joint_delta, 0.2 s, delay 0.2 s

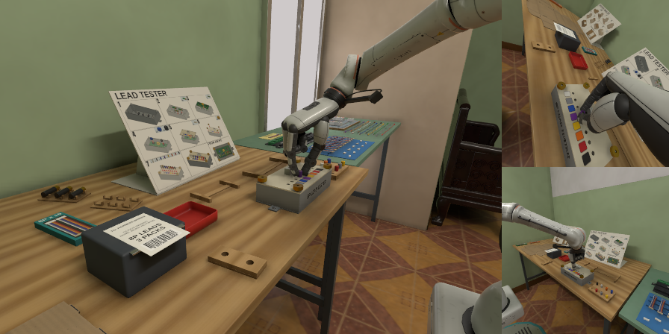R joints 40 9 105 20 83 -126, 521 -187 77, 4 5 -100, 70 71 7, 0, tips 21 53 176, 23 80 178, 10 64 89, -14 61 79, -31 59 72. Torso joints 320. Base. Camera 255 513 317, 49 -82 -31, -85 -52 2

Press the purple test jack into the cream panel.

R500502494495506502500t500498500i500501500m500500500r500501500l501500501 B500500500
